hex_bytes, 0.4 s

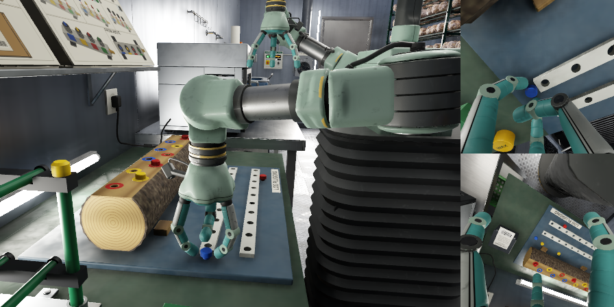R 134 -7 1072, 0 100 0, -10 0 -100, 142, tips 0 -82 147, 71 41 147, -71 41 147. L -33 299 505, 0 100 0, 11 0 99, 34, tips 0 -26 111, 21 -12 147, -21 -13 147. Base. Camera 331, 1 26 97, 100 -2 0

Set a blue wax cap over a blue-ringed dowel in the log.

800800800800800800000800800800800800800800800800800800800800800800CFB8008017F37B3822806847838807800800800
